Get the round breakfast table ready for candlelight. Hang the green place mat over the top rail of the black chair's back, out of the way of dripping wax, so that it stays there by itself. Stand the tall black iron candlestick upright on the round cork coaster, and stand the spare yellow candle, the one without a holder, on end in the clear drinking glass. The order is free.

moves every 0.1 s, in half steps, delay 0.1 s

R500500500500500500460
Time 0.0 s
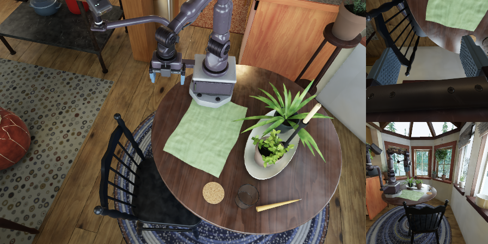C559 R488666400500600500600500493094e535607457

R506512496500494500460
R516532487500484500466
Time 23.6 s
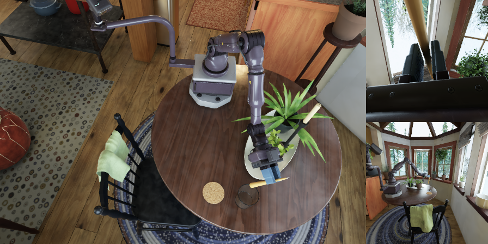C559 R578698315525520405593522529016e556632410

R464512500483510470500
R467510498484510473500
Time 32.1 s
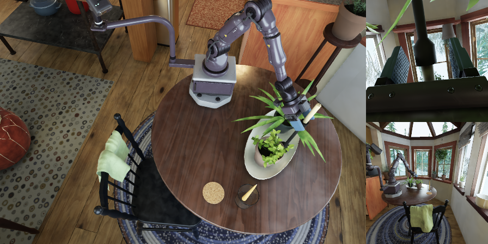C559 R625705377556560443571500570064e562616434

R500498500500500500460
R500500500500500500460
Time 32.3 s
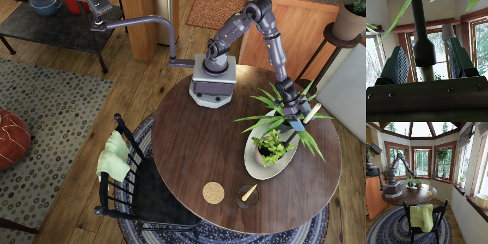C559 R625705377556560443571500570064e562616434

R500500500500500500460
R500500500500500500462
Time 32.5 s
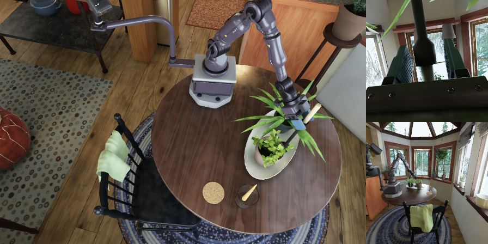C559 R625704377556560443571500570030e562616434

hold
hold
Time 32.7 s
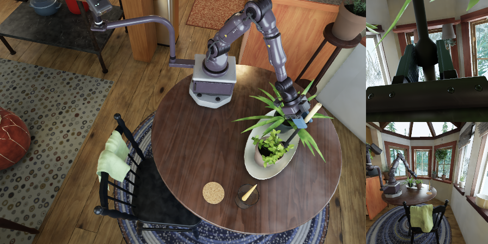C559 R625704377556560443571500570030e562616434

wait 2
R497470501
R497436501
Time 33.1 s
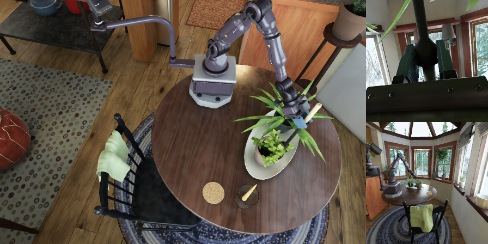C559 R625702378556561443571500570029e561615436

R497408497
R496396499
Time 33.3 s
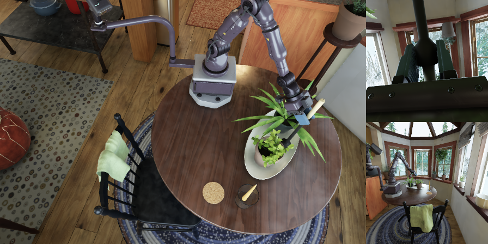C559 R625693377556561444571500570029e557612442

R496390501
R497390501
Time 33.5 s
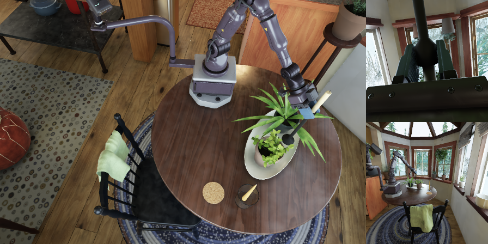C559 R624681378556561444571500570029e553609449

R496390499
R493392495
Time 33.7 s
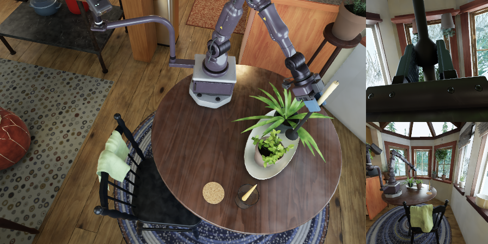C559 R624669378556561444571500570029e550608455

R476400483498506499500
R458414470499514497500
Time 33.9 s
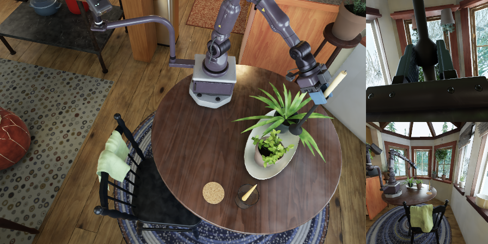C559 R621658376555561443572500569029e546607458

R435442455499520497500
R419470443498526499500
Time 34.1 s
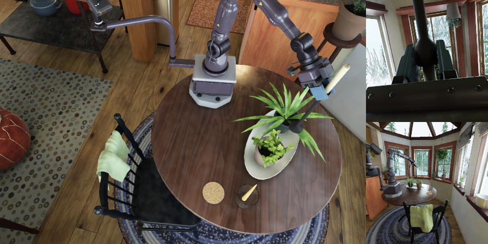C559 R614651372551561439577499563029e544607459

R411488436500528500500
R409496435500530500500
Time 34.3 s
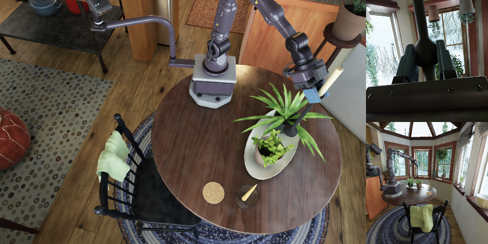C559 R605649364544561434584499555029e544607459

R408500437500528500500
R408500437500526500500
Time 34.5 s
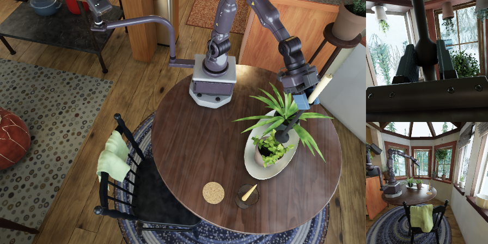C559 R594650357536561429589499545029e544607458

R406502438500526500500
R405504440499526502500
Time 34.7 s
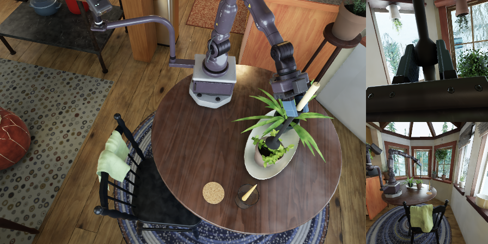C559 R584650351529561426593499536029e544607456

R408512443497526501500
R410522444498524499500
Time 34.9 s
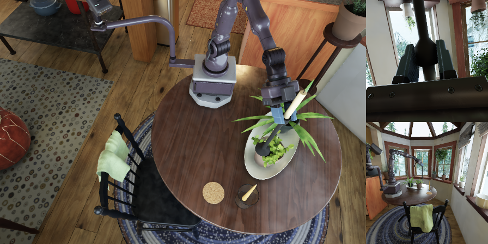C559 R574651344521561423596500527029e545608453

R412534444500522500500
R415542448500520500500
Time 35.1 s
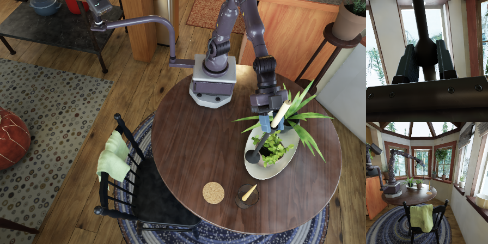C559 R564655338515560422598500519029e546609448

R417548448500520500500
R419552449500518500500
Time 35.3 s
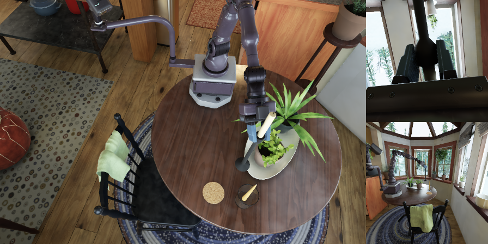C559 R555660332509560421599499511029e546610443

R425560454500516500500
R430568459500516500500
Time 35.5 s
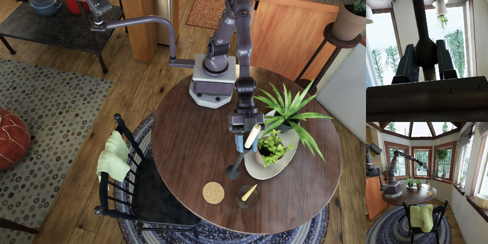C559 R546667327504560420600499505029e545613436

R446580467500514500500
R463592478502510501500
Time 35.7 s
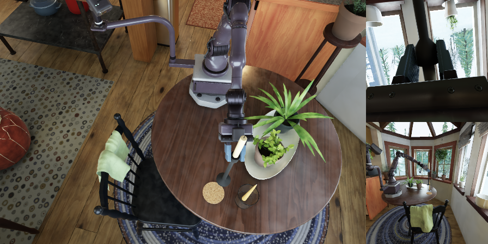C559 R540675323500560420600499499029e543615430

R483592489502504501500
R494582498
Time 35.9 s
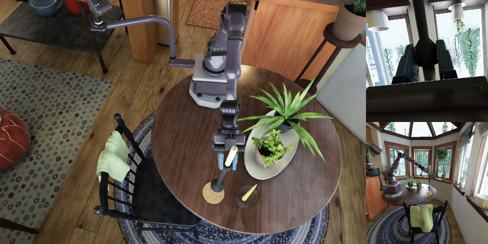C559 R537686321498560420600500497029e541618424

R499562502500500500500
R501540503
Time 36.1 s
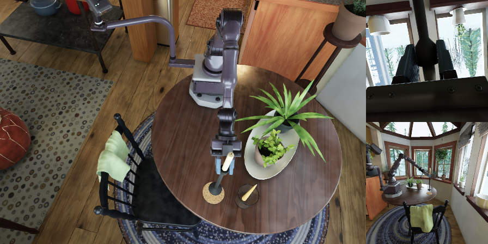C559 R537693321498560420600500497029e538621421

R502520501
hold
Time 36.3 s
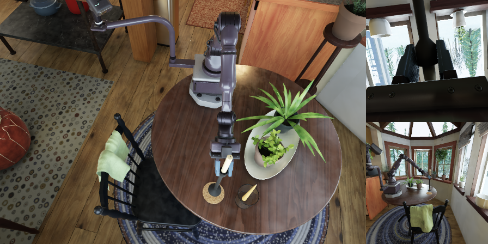C559 R537696321498560420600500497029e537621420

hold
hold
R500516500
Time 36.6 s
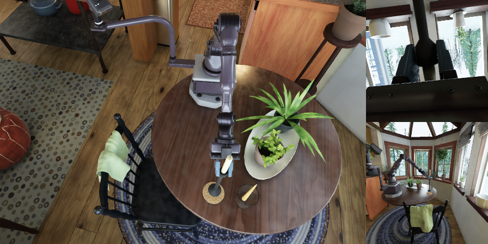C559 R537696321498561420600500497029e537622420

R499534502
R499534502
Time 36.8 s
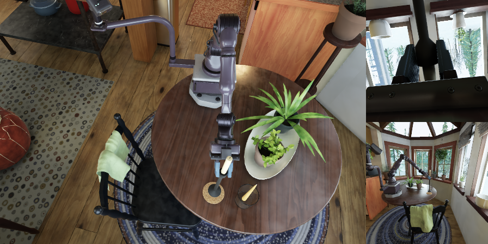C559 R537700321498560420600500497029e536623418

R500524500
R502520501
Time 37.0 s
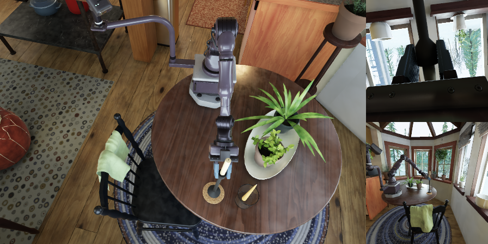C559 R537703321498560420600500497029e535624416

R500516500500500500535
R500510500
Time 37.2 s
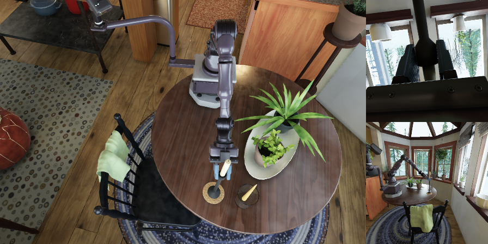C559 R537705321498560420600500497044e535625416

hold
hold
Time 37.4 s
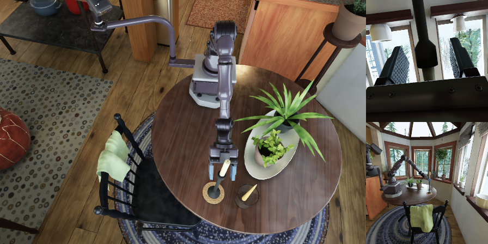C559 R537705321498560420600500497064e534625415

hold
hold
